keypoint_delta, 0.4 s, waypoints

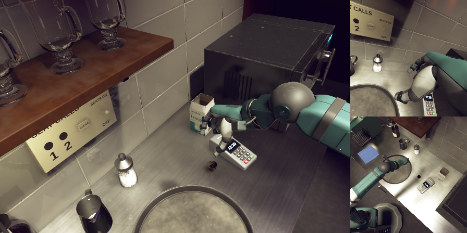R 57 463 457, -39 92 -7, -37 -9 92, 40, tips 15 9 125, 15 84 126, 6 44 74. Camera 743, -4 64 77, 100 7 0

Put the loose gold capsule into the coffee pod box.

R535619587443478520478481520t500500500i500500500m500500500
